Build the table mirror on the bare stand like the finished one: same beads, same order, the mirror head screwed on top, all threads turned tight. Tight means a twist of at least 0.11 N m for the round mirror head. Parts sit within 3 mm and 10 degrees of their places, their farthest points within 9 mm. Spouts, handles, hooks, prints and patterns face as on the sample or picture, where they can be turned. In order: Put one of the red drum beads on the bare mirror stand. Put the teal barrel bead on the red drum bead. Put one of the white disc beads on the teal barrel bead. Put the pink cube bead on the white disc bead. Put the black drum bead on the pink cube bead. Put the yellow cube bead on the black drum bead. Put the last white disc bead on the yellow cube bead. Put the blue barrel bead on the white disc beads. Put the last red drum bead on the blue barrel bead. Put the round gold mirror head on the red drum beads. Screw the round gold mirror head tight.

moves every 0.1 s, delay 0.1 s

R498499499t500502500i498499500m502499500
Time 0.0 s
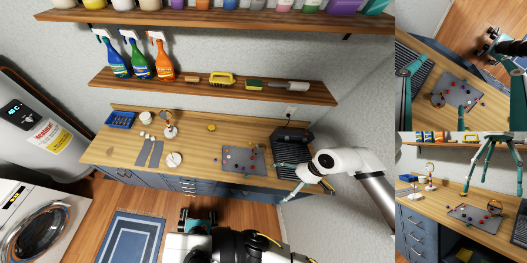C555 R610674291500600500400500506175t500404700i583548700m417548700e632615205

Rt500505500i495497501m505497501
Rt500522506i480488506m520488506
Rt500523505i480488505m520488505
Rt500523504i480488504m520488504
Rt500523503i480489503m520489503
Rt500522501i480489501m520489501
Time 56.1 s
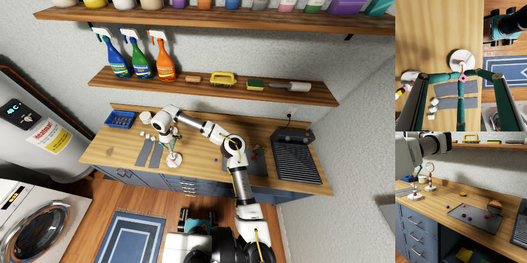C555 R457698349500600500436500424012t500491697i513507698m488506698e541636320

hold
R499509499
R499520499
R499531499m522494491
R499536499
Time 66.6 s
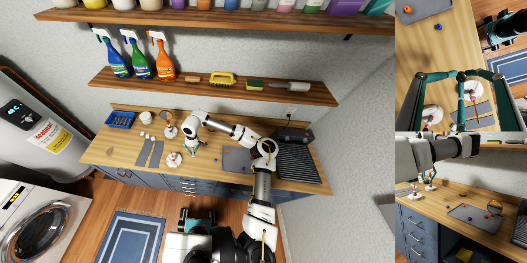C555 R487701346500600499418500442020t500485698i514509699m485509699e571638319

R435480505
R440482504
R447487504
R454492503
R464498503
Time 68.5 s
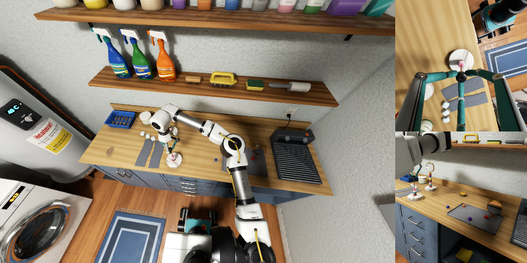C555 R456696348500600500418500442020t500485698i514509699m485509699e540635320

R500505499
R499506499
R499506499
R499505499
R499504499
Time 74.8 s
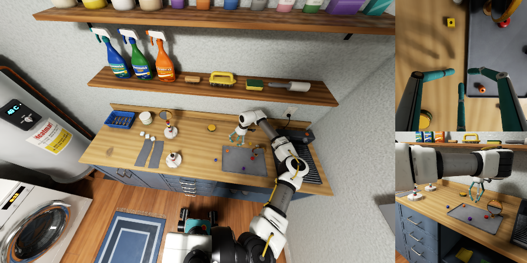C555 R582730384499600500442499418036t500475700i521513699m479512699e614655300

R556500503501497499500
R550501503501497499500
R540503502500498499500
R532504502
R519503500500499499500
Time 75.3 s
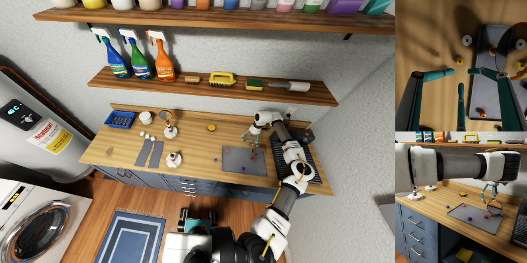C555 R603731386499600500446500416036t500475700i521513699m479512699e616656297

hold
hold
R499499499
hold
hold
R500510499500503500500
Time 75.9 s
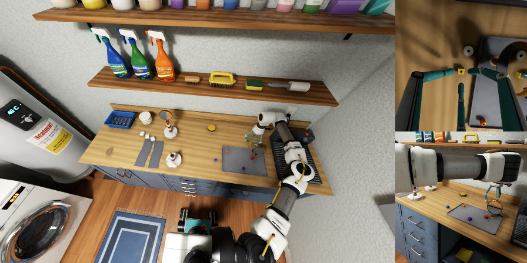C555 R608732387500600500447500415036t500475700i521513699m479512699e616657297

R501520499500506500500
R501525498500506500500
R500522498
R499513498
hold
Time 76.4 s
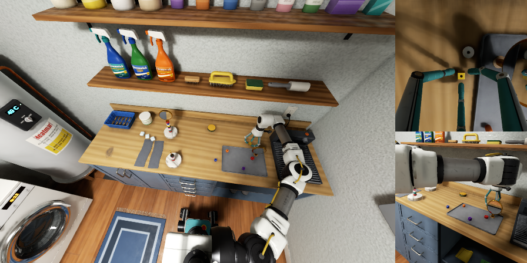C555 R608740387500600500442500419036t500475700i521513699m479512699e616660297

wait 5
R498498499
hold
hold
Rt500506500i496497500m505497500
Rt500511500i491494500m509494500
Rt500512500i490494500m510494500
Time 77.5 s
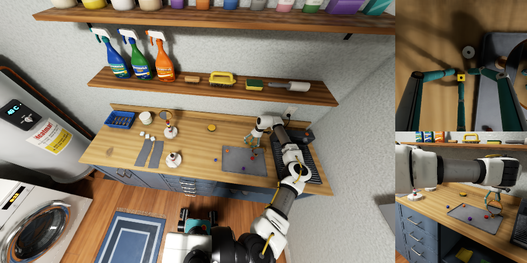C555 R608741387500600500442500419034t500477700i521512699m480512699e616661297

Rt500503499i497498499m503498499
Rt500506497i492495496m508496496
Rt500512495i484490493m515492493
R498492498t500510497i487491495m512493496
R496481498m510494497
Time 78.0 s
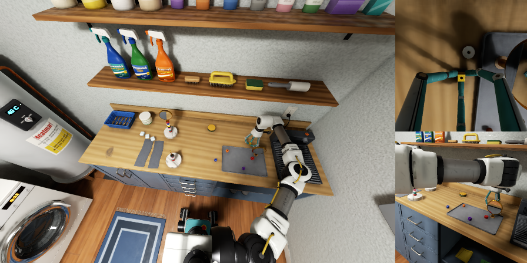C555 R608741387500600500442500419016t500486698i514508698m489507698e616661297

R487471496500501500500
R473465492500503500500
R457469489500505500500
R445478486500507500500e499487500
R438486485500507500500
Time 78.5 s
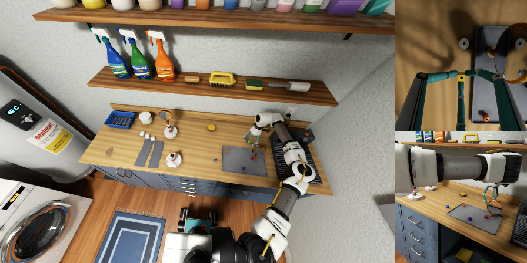C555 R601731385500600500439500420016t500486699i513508698m489506698e617656296

R435490484500507500500
R434489483499507500500
R434488483499507500500
R435485483500507501500i489490495
R435483484500507501500
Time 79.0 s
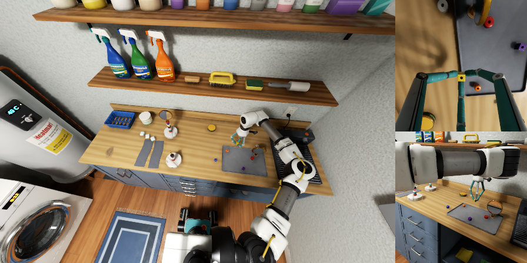C555 R574727378501600500431500427016t500486699i513508698m489506698e615653299

R436481483500507501500
R436481484499507500500
R436480484499507500500
R436479484500507500500
R436479484500507501500e472488517
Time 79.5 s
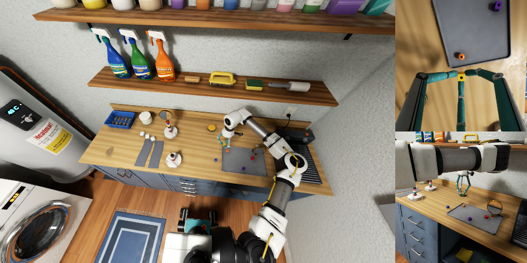C555 R547719372500600500424500435016t500486699i514507698m489506698e606649305

R437479484500507501500
R437480484500507501500
R437479484500507500500
R436479483500507500500
R436479483500507500500
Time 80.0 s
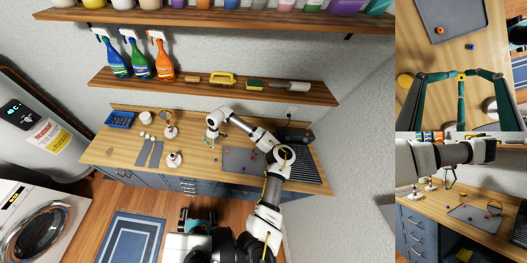C555 R521710365500600500418500443016t500486699i514507698m489506698e593643312

R437479484500507500500
R437479484500507500500
R437480484500507501500
R436480484500507501500
R437480484500507501500
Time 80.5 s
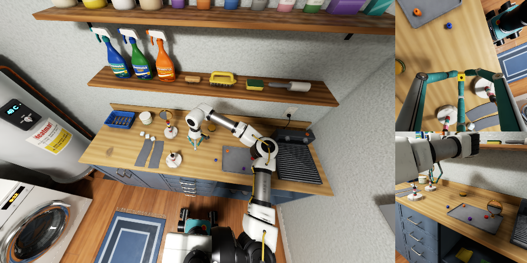C555 R494702358500600500412500452016t500486699i514507698m489506698e573637318

R438480484500507500500
R441482484500506500500
R445484485500506500500
R452489487500505500500
R459494489501505500500t501510497i488490495m508495497
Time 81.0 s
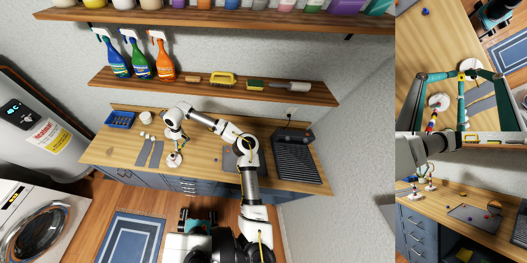C555 R469694351500600499408500461016t500486699i514507698m489506698e552633320

R467500491
R476505494
R486507496500501501500
R493505498
hold
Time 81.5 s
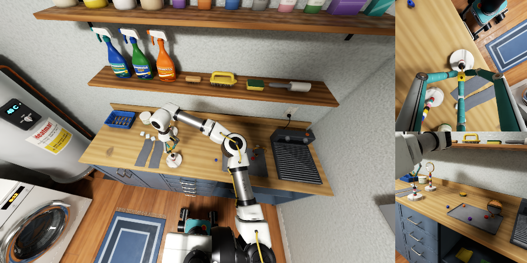C555 R457694348500600500406500465016t500486699i514507698m489506698e541632319

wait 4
R500500499
hold
R500500499t501511496m507495497
R500500499500500499500
hold
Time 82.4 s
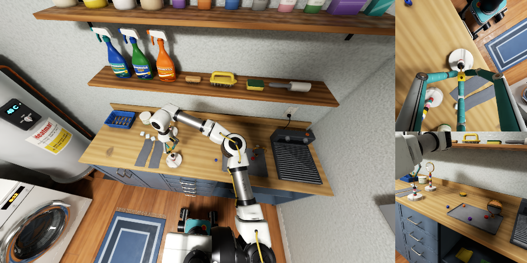C555 R456695348499600500406499466016t500486699i514507698m489506698e540633319

R499499499
hold
R499499499
R498501500
R498503500
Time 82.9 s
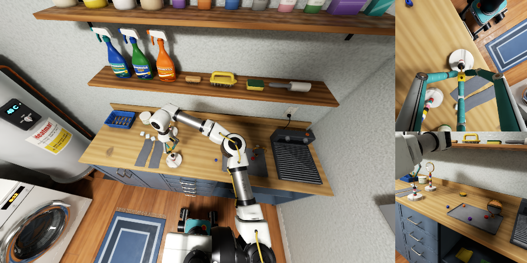C555 R456695348500600500406500466016t500486698i514508698m489506698e540633319

R498505500
R499505499t501510497i487490495m506495498
R499506499
R499505499
R499504499
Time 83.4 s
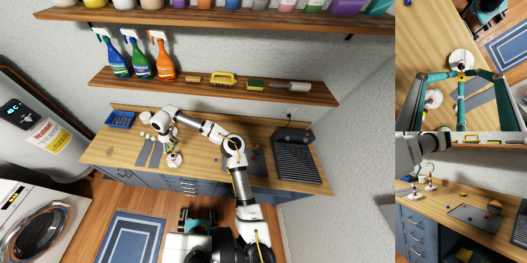C555 R456698348500600500406500466016t500486698i513508698m488506699e540634319

hold
hold
hold
R499509499500501500500
R499518499500503500500i487488494
R499527499500504500500
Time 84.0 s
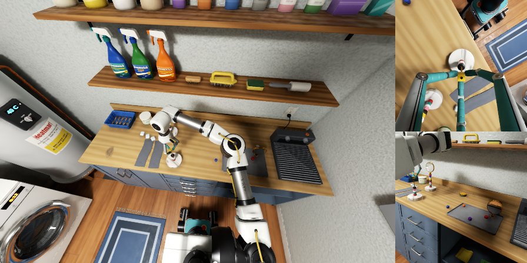C555 R456699348500600500406500466016t500486698i513508698m488506699e540635319

R499529499500505500500
R499528499500505500500
R499524499500504500500
R499520499501503500500
R499516498501503500500
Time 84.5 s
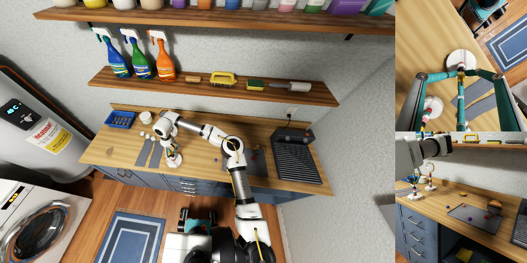C555 R456711348500600500404500472016t500486698i513508698m488506699e541640321

R499509498
R499504499500501500500
hold
hold
hold
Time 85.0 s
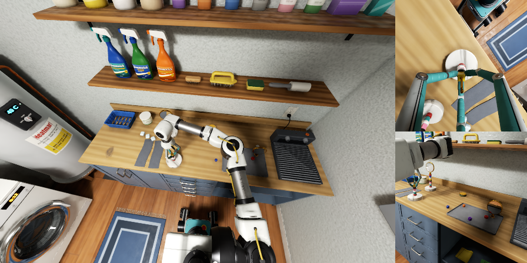C555 R456715348500600500403500475016t500486698i513508698m488506699e541642321

Rt501508497i490491496m505497498
Rt500503499i497497499m502499499
Rt500499500i501500500m499500500
Rt500499500i501501500m499501500
Rt500498500i501501500m498501500
Rt500498500i502501500m498501500
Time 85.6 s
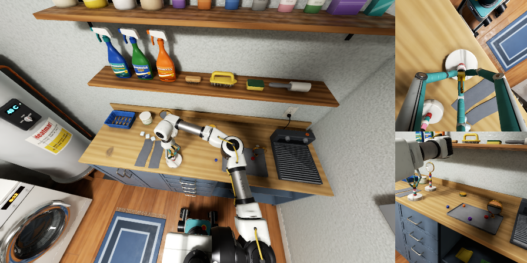C555 R456715348500600500403500475019t500484699i515509699m487507699e541642321

Rt500494500i505502500m494504500
Rt500493500i506503500m492505500
Rt500494501m494504501
Rm496502501
R499498499i501501501
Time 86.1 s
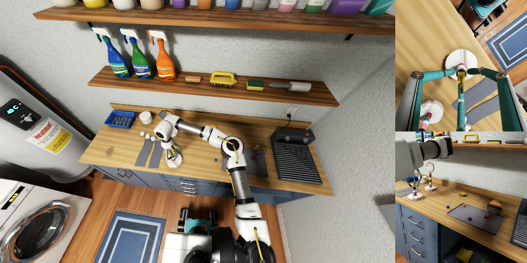C555 R456715348500600500403500475035t500476699i521512699m479512699e541642321

R499490499
R499481499
R500466499500497500500
R503458500500495500500
R519462507500492500500
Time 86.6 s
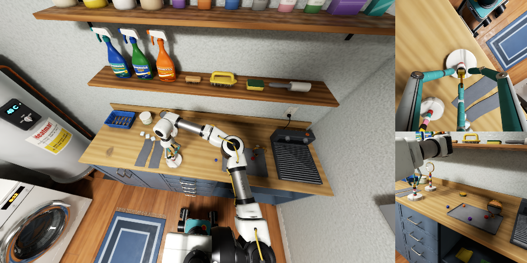C555 R456710348500600500404500474038t500475700i522513700m478512700e541640321

R537475515500489500500
R552495522500488500500
R559510525500488500500
R560520525500488499500
R560524525500488499500
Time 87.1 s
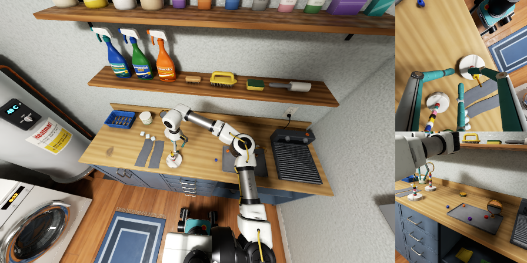C555 R471702355499600500409499460038t500475700i522513700m478512700e554637321

R559525524500487499500
R559526525500487500500
R558526525500487500500
R558526525500488499500
R559526524500488499500
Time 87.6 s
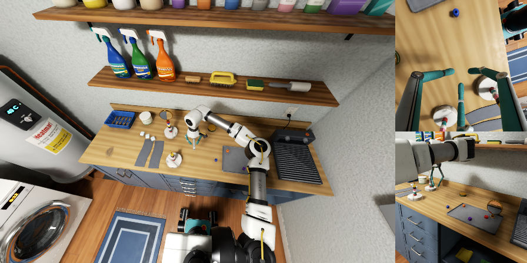C555 R499714368499600500419499442038t500475700i522513700m478512700e576645319

R559525523500488499500
R560523522501488500500
R562521520501488500500e532510489
R564519517500488500500e532509487
R565516514500488499500e532508485
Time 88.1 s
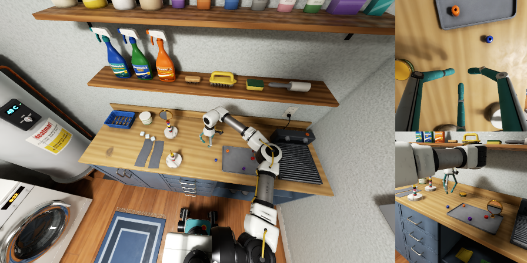C555 R525725378499600500431499428038t500475700i522513700m478512700e590651315

R566513511500487499500
R567510508501487499500
R568507505501488500500
R568504502501488500500
R569502499500488500500
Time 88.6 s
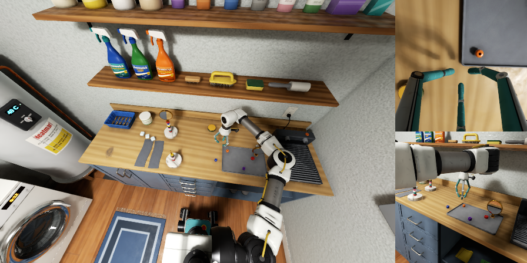C555 R554730383500600500445500416038t500475700i522513700m478512700e604654307

R569500497500488499500
R569499496500488499500
R568498495500487499500
R568498495500487500500
R568498495500488500500
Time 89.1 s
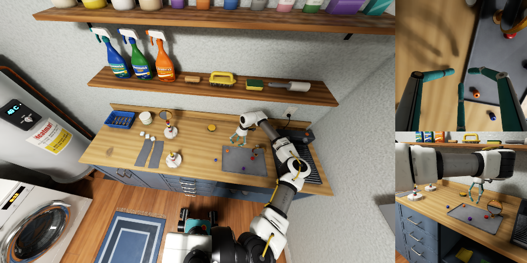C555 R580731383500600500460500409038t500475700i522513700m478512700e614655299

R567499496500488500500
R565499496500488499500
R559500496500489499500
R551501496501491499500
R542503496501493499500
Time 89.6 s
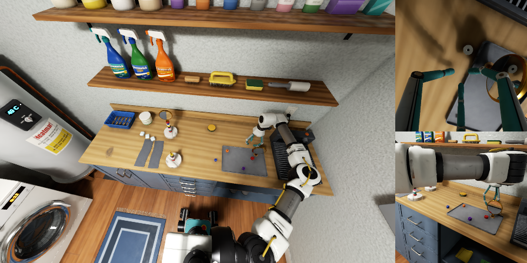C555 R609731382499600499477499403038t500475700i522513700m478512700e621656293

R533504497
R520503498
R509501499500499500500
hold
hold
